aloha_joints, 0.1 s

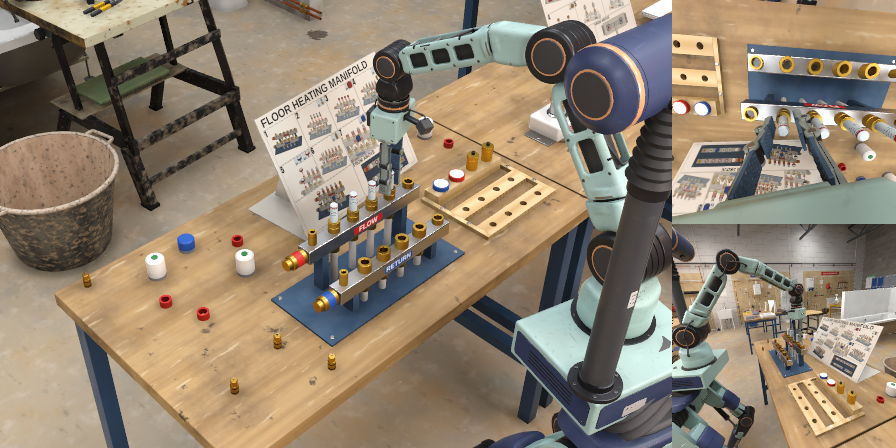R joints -7 31 16 86 -9 64 169, 542 171 184, 0 0 -100, -59 81 0, 34. Torso joints 323. Base. Camera -743 958 1253, 70 -36 -62, -46 -89 0
[-0.119, 0.546, 0.287, 1.506, -0.162, 1.113, 2.949, 0.24, 0.323, 0.000, 0.000, 0.000]

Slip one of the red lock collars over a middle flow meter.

[-0.140, 0.506, 0.259, 1.449, -0.131, 1.204, 2.925, 0.25, 0.323, 0.000, 0.000, 0.000]
